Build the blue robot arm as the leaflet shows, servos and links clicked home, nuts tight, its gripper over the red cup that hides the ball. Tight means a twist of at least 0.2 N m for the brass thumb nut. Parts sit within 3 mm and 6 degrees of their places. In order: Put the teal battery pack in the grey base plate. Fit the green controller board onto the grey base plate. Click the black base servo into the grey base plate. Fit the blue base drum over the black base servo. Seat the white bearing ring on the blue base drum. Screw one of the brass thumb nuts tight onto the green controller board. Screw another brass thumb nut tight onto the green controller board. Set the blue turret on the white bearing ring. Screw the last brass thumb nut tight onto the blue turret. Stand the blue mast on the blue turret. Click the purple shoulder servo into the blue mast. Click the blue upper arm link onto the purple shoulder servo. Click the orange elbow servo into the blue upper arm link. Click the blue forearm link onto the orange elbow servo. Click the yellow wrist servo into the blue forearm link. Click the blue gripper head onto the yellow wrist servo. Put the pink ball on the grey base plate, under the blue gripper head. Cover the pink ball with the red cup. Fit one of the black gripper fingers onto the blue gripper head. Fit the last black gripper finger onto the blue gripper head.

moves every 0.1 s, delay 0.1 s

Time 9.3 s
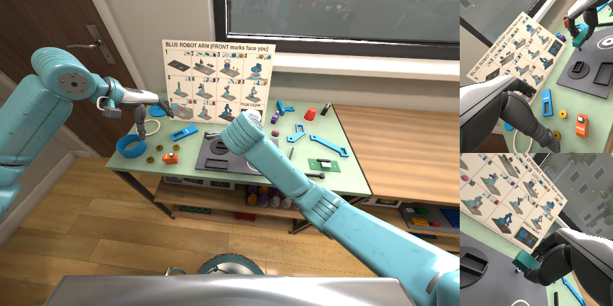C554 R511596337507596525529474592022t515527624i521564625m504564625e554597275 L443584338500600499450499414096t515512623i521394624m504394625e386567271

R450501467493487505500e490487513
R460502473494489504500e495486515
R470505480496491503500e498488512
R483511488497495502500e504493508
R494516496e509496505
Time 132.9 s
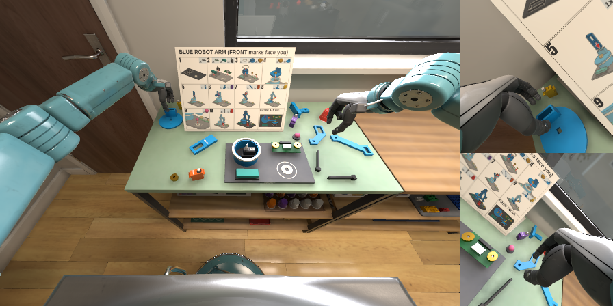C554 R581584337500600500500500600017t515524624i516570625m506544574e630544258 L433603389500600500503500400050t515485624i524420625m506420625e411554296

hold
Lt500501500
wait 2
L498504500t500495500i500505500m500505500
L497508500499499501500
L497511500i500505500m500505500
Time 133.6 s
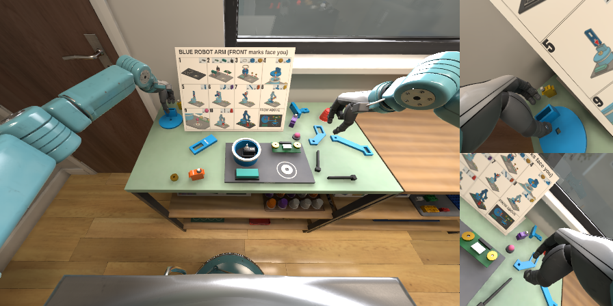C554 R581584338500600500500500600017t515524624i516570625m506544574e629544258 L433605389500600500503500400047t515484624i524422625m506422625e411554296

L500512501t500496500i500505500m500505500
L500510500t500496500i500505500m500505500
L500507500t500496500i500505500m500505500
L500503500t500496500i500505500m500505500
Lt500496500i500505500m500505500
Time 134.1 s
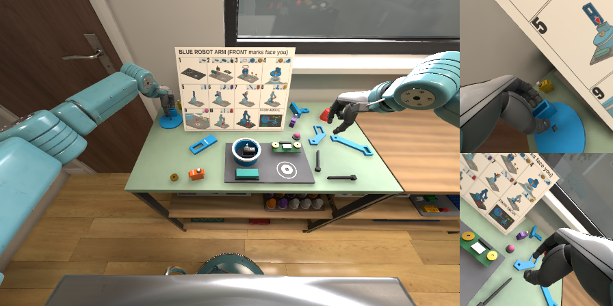C554 R581584337500600500500500600017t515524624i516570625m506544574e629544258 L433610389499600499503499400033t515478624i524430625m506430625e413556296

Lt500496500i500505500m500505500
Lt500496500i500505500m500505500
Lt500495500i500505500m500505500
Lt499495500i500505500m500505500
Lt499495500i500505500m500505500
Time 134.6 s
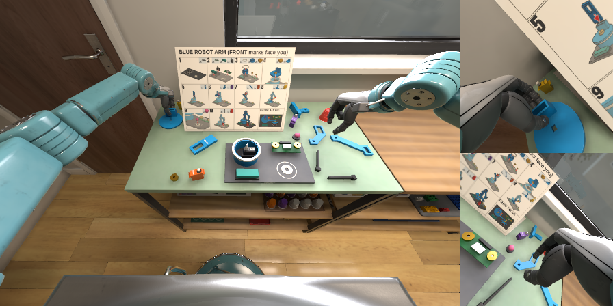C554 R581584337500600500500500600017t515524624i516570625m506544574e629544258 L433610389499600499503499400019t516472625i524438625m506438625e413556296

Lt500499500i500501500m500501500
Lt501492497i499503498m500503498
Lt502483494i498507497m500507496
L500499500t502478493i498510497m500509496
L500495500t502480494
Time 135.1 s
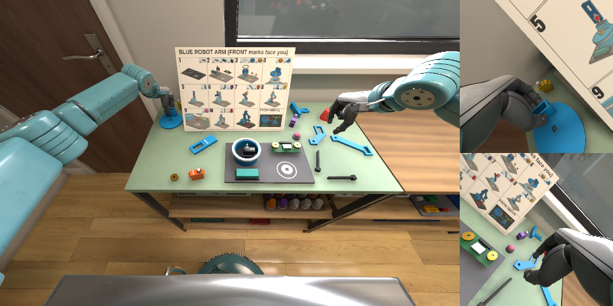C554 R581584337500600500500500600017t515524624i516570625m506544574e630544258 L433610389499600499503499400015t516469624i523439625m506440625e413556296

L500489500i499510497m499509496
L500481500
L500475500
L501471497
L501470493499500501500
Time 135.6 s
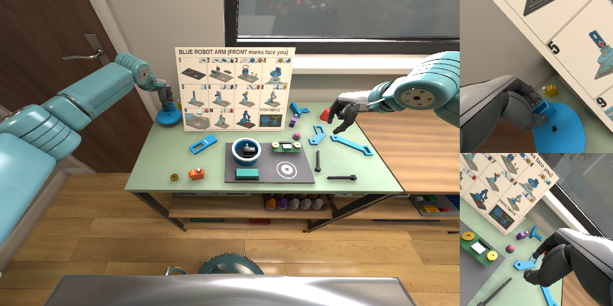C554 R581584337500600500500500600017t515524624i516570625m506544574e629544258 L433599389499600500503500400015t516469624i524440625m506440625e410552296

L502477487498500502500
L504485482497500502500
L506490478496500502500
L509490476496500503500e488493495
L513493475496500503500
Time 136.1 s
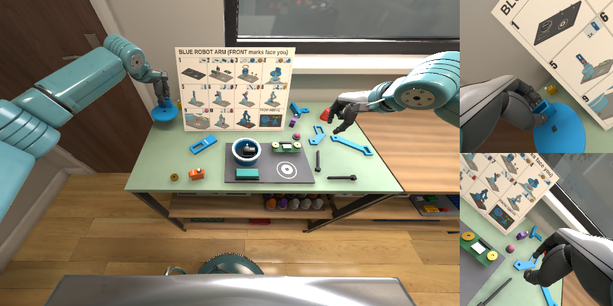C554 R581584337500600500500500600017t515524624i516570625m506544574e630544258 L435591379495600495503495400015t516469624i524440625m506440625e404548293

L517497474495501502500
L523503473495502501500
L528505473495502500500
L537501472495502499500
L544493472496503499500
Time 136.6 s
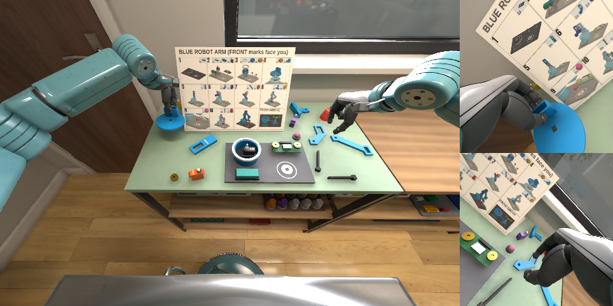C554 R581584337500600500500500600017t515524624i516570625m506544574e630544258 L449591364493599488501488401015t516469624i524440625m506440625e403549293

L549484473497503498500e515493509
L552477475498503498500e521489512
L552472477499502498500e525488513
L552471480501501498500e529487513
L552474481502501498500
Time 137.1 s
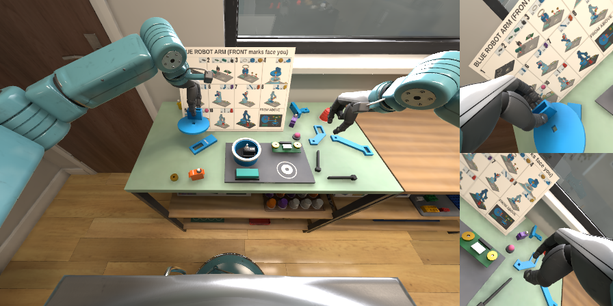C554 R581584337500600500500500600017t515524624i516570625m506544574e629544258 L476579352496599486496486401015t516469624i524440625m506440625e414544299

L552480481503500498500
L552490482504499498500
L551498483505499499500
L548503484505498499500
L544505485505498499500e535499503
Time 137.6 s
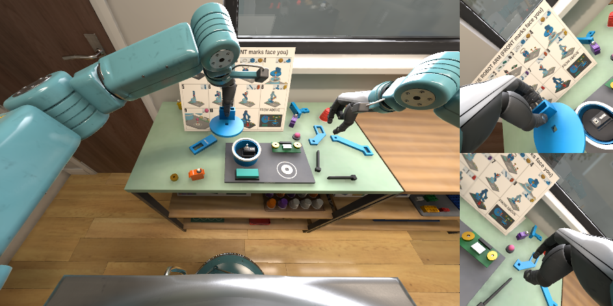C554 R581584337500600500500500600017t515524624i516570625m506544574e629544258 L503574343499600494498494400015t516469624i524440625m506440625e434542303

L534512488504498499500e527502501
L524518492503499499500
L512524496
L504526498
L501521500
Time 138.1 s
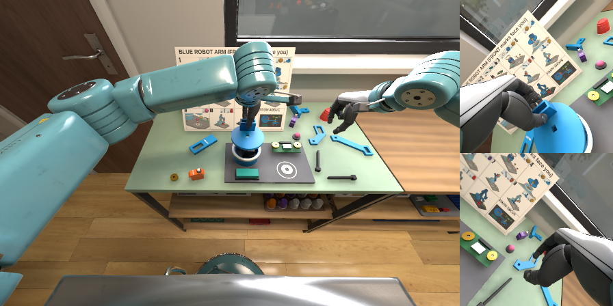C554 R581584337500600500500500600017t515524624i516570625m506544574e629544258 L514584339500600498499498400015t516469624i524440625m506440625e442547303

L500514500
L500507500
Lt501481494i498511496
hold
hold
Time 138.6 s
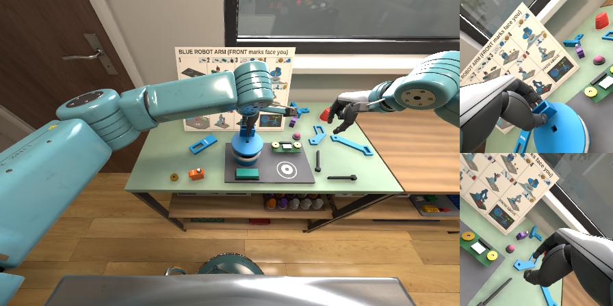C554 R581584337500600500500500600017t515524624i516570625m506544574e629544258 L514588339500600498499498400015t515469624i524440625m506440625e442549303

hold
hold
L500499500
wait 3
L500501500501499499500
L501502500502498499500
L500503499
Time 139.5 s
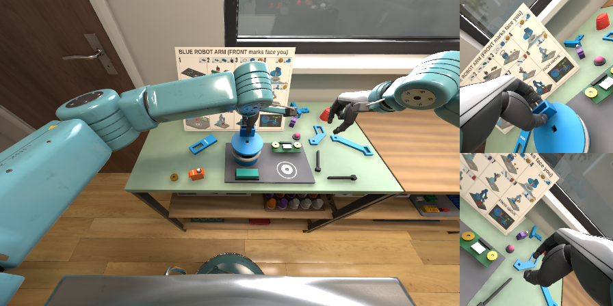C554 R581584337500600500500500600017t515524624i516570625m506544574e630544258 L514588339501600500501500400015t515469624i524440625m506440625e442549303

L500503499
L500504500
L500505501
L500506500
L500506500
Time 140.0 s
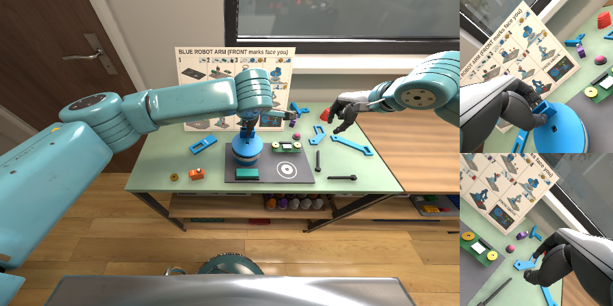C554 R581584337500600500500500600017t515524624i516570625m506544574e629544258 L514591339501600500501500400015t515469624i524440625m506440625e442551302

L500507500
L500507500
L500506500
L500506500
hold
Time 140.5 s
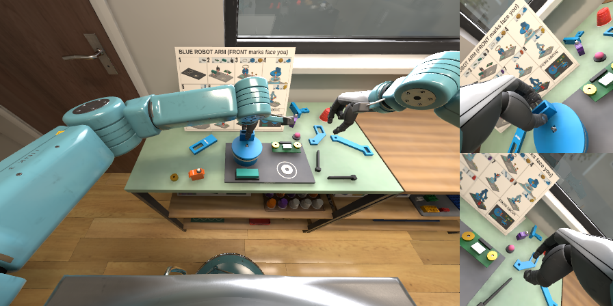C554 R581584337500600500500500600017t515524624i516570625m506544574e629544258 L514594339501600500501500400015t515469624i524440625m506440625e442553302

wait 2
L500500500t501490497i499505498m500505498
Lt500499500i500501500m500501500
Lt500501500i500499500m500499500
L500499500t500501500i500498500m500498500
L500496500t500501500i500498500m500498500
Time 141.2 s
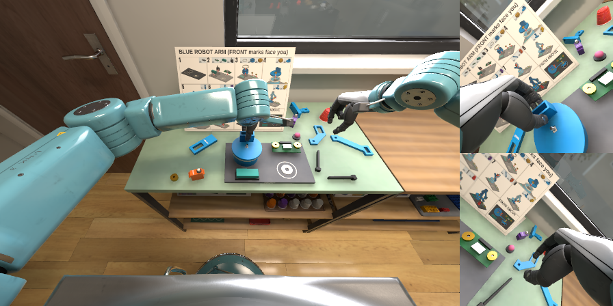C554 R581584337500600500500500600017t515524624i516570625m506544574e629544258 L514595339501600500501500400018t515472625i524439625m506438625e442553302

L500491500t500502500i500497500m500497500
L500484500t500507500i500492500m500492500e500489502
L499480499500501500500t500506500i500492500e499486502
L495479498501505500500t500503500
L492482497501508501500
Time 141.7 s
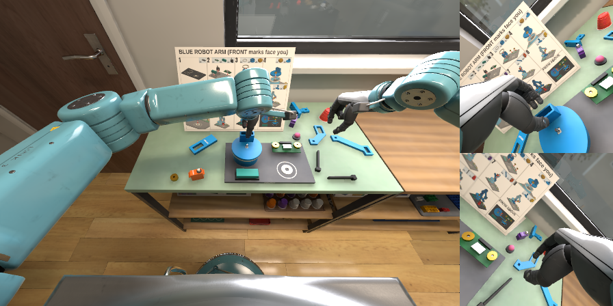C554 R581584338500600500500500600017t515524624i516570625m506544574e629544258 L514588339501600501500501400032t515478625i524430625m506430625e440548303

L494489498501506501500
hold
hold
L500500500
hold
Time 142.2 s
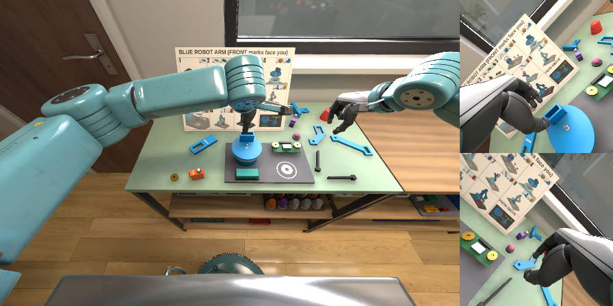C554 R581584338500600500500500600017t515524624i516570625m506544574e629544258 L512584338500600502493502400033t515478625i524429625m506430625e438547303

Lt500503500i499495501m500504498
Lt500514502i497483502m499517486
Lt500526501i495475501m499524470
Lt501527499i494475498m500520457
Lt501520497i494483496m501510469
Lm501503484
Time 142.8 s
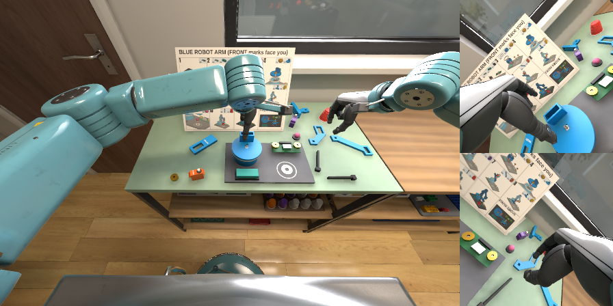C554 R581584338500600500500500600017t515524624i516570625m506544574e629544258 L512584338500600502493502400065t515507625i517398625m506457581e438547303

Lm501501494
Lm500499496
L499500500500501500500t500495501i500502501
L494501498500507500500t500489501i500508501
L487502495501514501500t499485501i499512501
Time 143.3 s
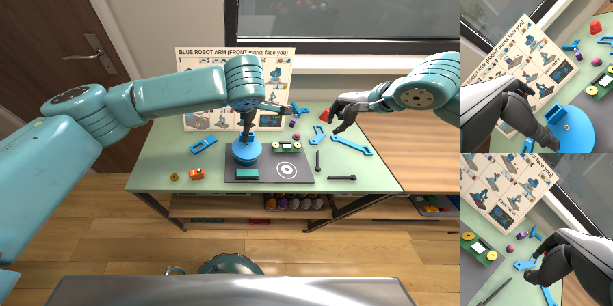C554 R581584338500600500500500600017t515524624i516570625m506544574e629544258 L511584338500600502489502401063t516506624i516399625m506456575e436547303

L480502493503520502500t499488500i499512500
L477503492503524502500t500489500i500511500
L473505490503527502500t500497500i500503500
L469506489504529502500t501486499i501514500m500500498e448501484
L466507487504531502500t500497500i500503500m500500499e445499479
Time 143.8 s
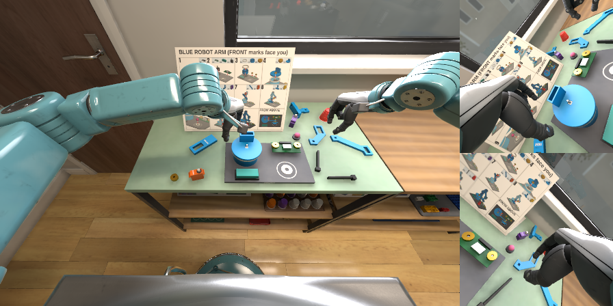C554 R581584338500600500500500600017t515524624i516570625m506544574e629544258 L498586334498600509447507416039t515490625i515416626m506456574e414549298

L465509486503531502500t500490499i500510499
L463511484503531502500t500504500i500497500m500500501
L462512483504531502500i500497500
L462513481505531503500
L462514480505531503500
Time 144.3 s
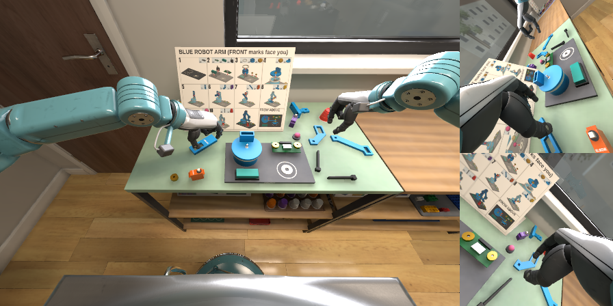C554 R581584337500600500500500600017t515524624i516570625m506544574e630544258 L479592325501598518409508459037t516489624i515418625m506456574e389549282

L464515479506531503500
L465515478506531502500
L466515478507531503500
L468514479507531503500
L471514480507528503500
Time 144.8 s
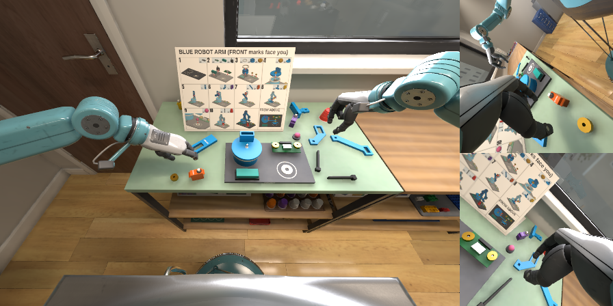C554 R581584337500600500500500600017t515524624i516570625m506544574e630544258 L461599314509596528401505515038t516489624i515417625m506456574e376548266

L475514482506525503500
L483515487504518503500
L491517494502509502500
L496516498500503501500
L499513500
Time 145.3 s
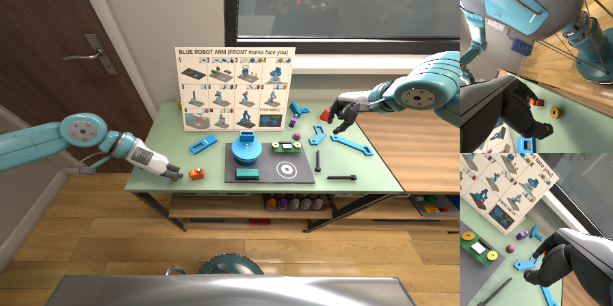C554 R581584337500600500500500600017t515524624i516570625m506544574e629544258 L453607308514594531409500540038t516489624i515417625m506456574e373550260

L500508500
hold
hold
hold
L500504500t500495500i500504500e500498501
L500509500501500500500t500494500i500505500
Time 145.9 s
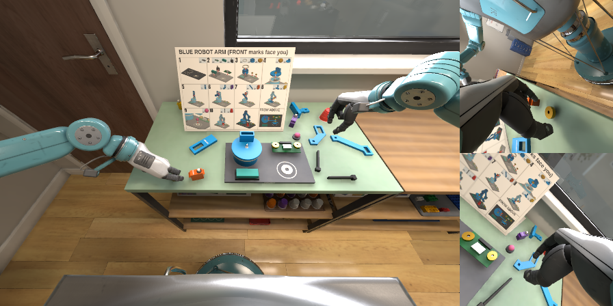C554 R581584337500600500500500600017t515524624i516570625m506544574e629544258 L453609308514594531409500540036t516489624i515418625m506456574e373551260

L500512500i500505500
L500512500t500496500i500505500
L500510500t500497500i500505500
L500507500t500497500i500505500
L500504500t500496500i500505500
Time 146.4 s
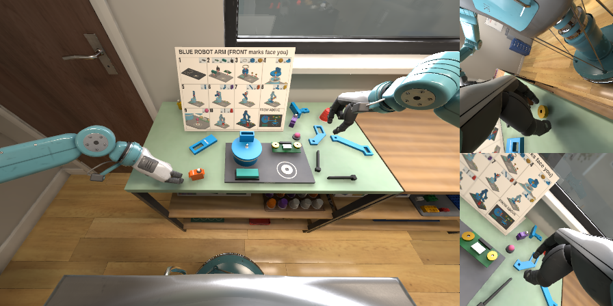C554 R581584337500600500500500600017t515524624i516570625m506544574e629544258 L453615308514594532409500540025t516482624i515426625m506456574e374552261

Lt500496500i500505500
Lt500496500i500505500
Lt500496500i500505500
Lt499496500i499505500
Lt499496500i499505500
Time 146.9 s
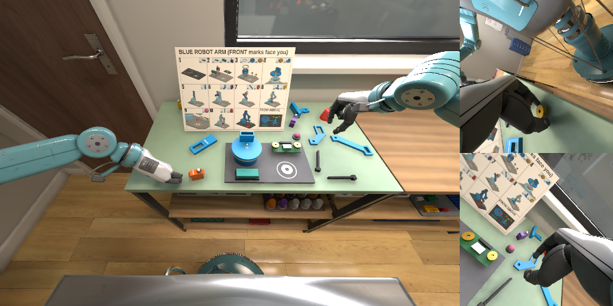C554 R581584337500600500500500600017t515524624i516570625m506544574e629544258 L453615308514594532409500540016t516476624i515434626m506456574e374552261

Lt500496500i500506500
Lt500495500i501506500
Lt500498500i501504499
Lt500494498i501507497m500500498
L500499500t501490497i501511496m500500497
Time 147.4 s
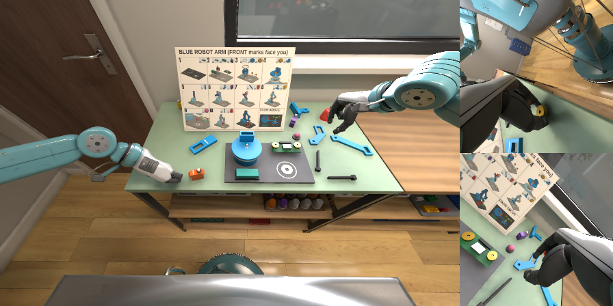C554 R581584337500600500500500600017t515524624i516570625m506544574e629544258 L453615308514594532409500540013t515474625i516437626m506456574e374552261

L500495500t501489497i501510497m500500497
L500489500t501488497m500500497
L500482500m500500497
L502476501501500501500m500500497
L509474504506501504500m500500497
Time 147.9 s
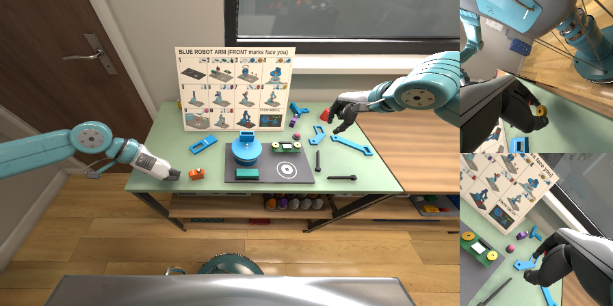C554 R581584337500600500500500600017t515524624i516570625m506544574e630544258 L454608308513594532409499541011t515473624i515438625m506456569e373550260

L519475507512502507500
L534481510516502512500m500500497
L548486514518499515500e534497551
L558490516514494514500m500500497e552499562
L563491517508490511500e565498562
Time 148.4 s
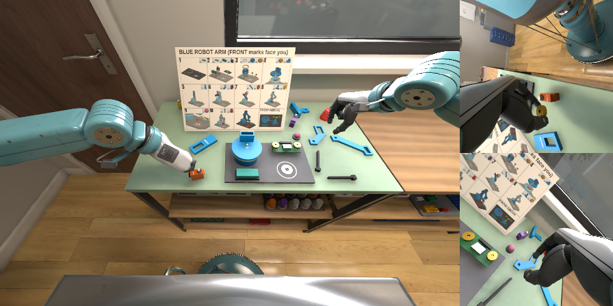C554 R581584337500600500500500600017t515524624i516570625m506544574e629544258 L472598315494583555412470536011t515473624i515438625m506456565e387548281

L564490517500488506500
L563486518494488499500t502490498m500499498
L560481520490491491500
L554478521488494484500
L544481521487497480500
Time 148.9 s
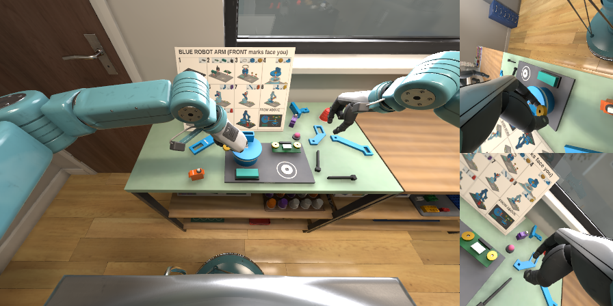C554 R581584337500600500500500600017t515524624i516570625m506544574e629544258 L504590325489589544405478522012t515473624i515438625m506455562e417548299

L534487518489499480500
L520501512493500487500
L508514505497500494500
L502517502
L500514501
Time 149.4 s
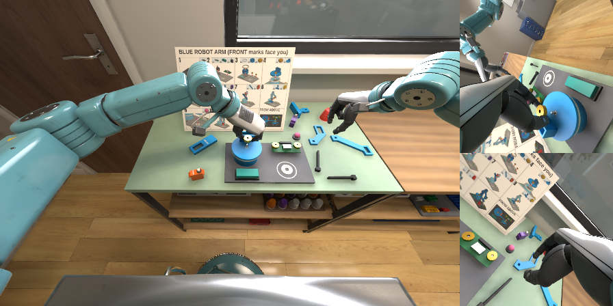C554 R581584337500600500500500600017t515524624i516570625m506544574e629544258 L515592330507594533403499523012t516473624i515438625m506455562e422554299

L500508500501500499500
hold
hold
L500501500
L500502500499500500500
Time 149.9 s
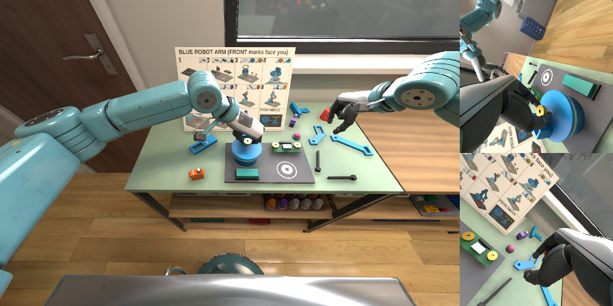C554 R581584337500600500500500600017t515524624i516570625m506544574e629544258 L515594330508594534403500523012t516473624i515438625m506455562e421556299

L500502500
L501502500
L501504500
L500505500
L499506500
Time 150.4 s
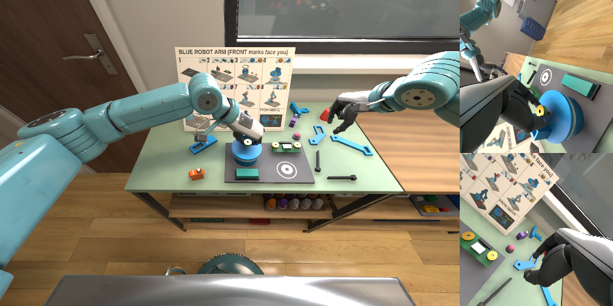C554 R581584337500600500500500600017t515524624i516570625m506544574e629544258 L515596330508594533403500523012t515473624i515438625m506455562e422557299

L499508500
L499508500
hold
R500500501
hold
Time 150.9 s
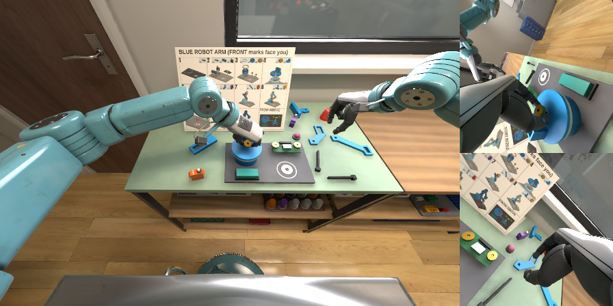C554 R581584337500600500500500600017t515524624i516570625m506544574e629544258 L515598330508594533403500523011t515473624i515438625m506455562e422558298

hold
L501502500
L501503500
L500503500
hold
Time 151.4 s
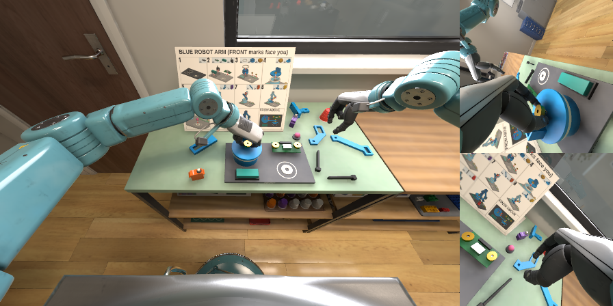C554 R581584338500600500500500600017t515524624i516570625m506544574e629544258 L515599330508594533403500523011t515473624i515438625m506455562e422558298

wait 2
Lt501495499i501504499
Lt500501500i500501500
Li500499500
L500499500500498500500t500501500i500498500
L500498504500487500500t500502500i500498500
L499496507501478500500t500503500i500497500e499494502
L492497507501483500500
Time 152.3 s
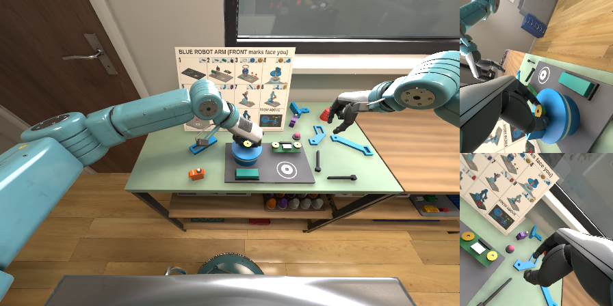C554 R581584338500600500500500600017t515524624i516570625m506544574e629544259 L515598331504594533401500510016t515476624i515435625m506455562e422557299

L486499503t501500500
L489500486t500499500
L498500471t500499500
L514501475i502510498
L526500494i501510498
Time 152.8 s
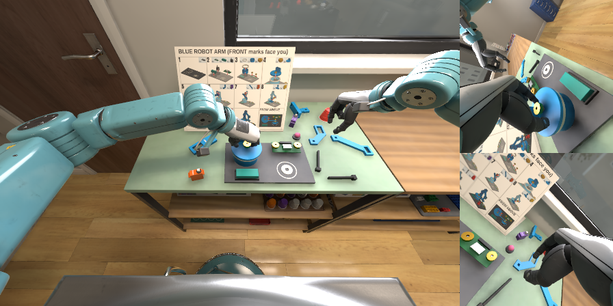C554 R581583338500600500500500600017t515524624i516570625m506544574e629544258 L512597325500594534400500500019t515476624i515431626m506455562e419558298

L522501517i500499500m500501505
L505500530m500502507
L483499524t497498500i500496501m500501507
L472502512t492495500m500500505
L480502485t494495499m500500502
